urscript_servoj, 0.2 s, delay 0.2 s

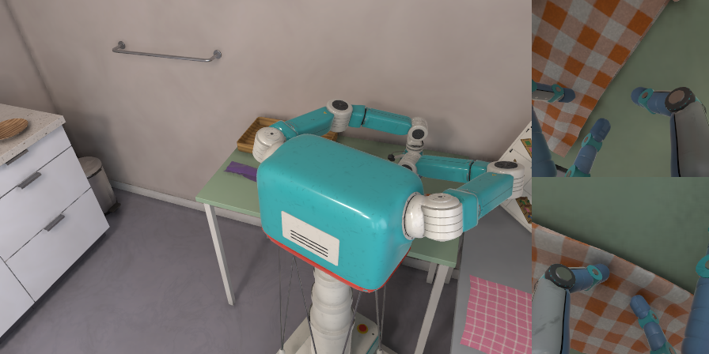R joints 78 33 -86 109 76 -77 4, 368 -70 18, 2 0 -100, 1 100 0, 32, tips 0 -23 123, 94 0 110, 0 22 123, -96 0 108. L joints 91 11 -85 58 96 -78 -21, 502 -25 65, -2 -1 -100, -11 99 -1, 32, tips 0 22 123, 96 0 108, 0 -23 123, -95 0 110. Torso joints 423. Base. Camera -739 -462 1095, 56 55 -62, 64 -76 -9
servoj([1.3632, 0.5732, -1.5073, 1.8946, 1.3183, -1.3418, 0.0632]) # right
rq_move(191) # right
set_thumb([0.000, -0.023, 0.123]) # right
set_index([0.094, 0.000, 0.110]) # right
set_middle([0.000, 0.022, 0.123]) # right
set_ring([-0.096, 0.000, 0.108]) # right
servoj([1.5821, 0.1942, -1.4916, 1.0049, 1.6698, -1.3633, -0.3628]) # left
rq_move(190) # left
set_thumb([0.000, 0.022, 0.123]) # left
set_index([0.096, 0.000, 0.108]) # left
set_middle([0.000, -0.023, 0.123]) # left
set_ring([-0.095, 0.000, 0.110]) # left
set_torso([0.423])
set_base([0.000, 0.000, 0.0000])

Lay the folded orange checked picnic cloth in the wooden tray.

servoj([1.3566, 0.5687, -1.5124, 1.8886, 1.3103, -1.3372, 0.0626]) # right
rq_move(190) # right
set_index([0.096, 0.000, 0.108]) # right
set_middle([0.000, 0.023, 0.123]) # right
servoj([1.5821, 0.1949, -1.4914, 1.0060, 1.6699, -1.3632, -0.3627]) # left
set_thumb([0.000, 0.023, 0.123]) # left
set_ring([-0.096, 0.000, 0.109]) # left
set_base([0.000, 0.000, -0.0001])
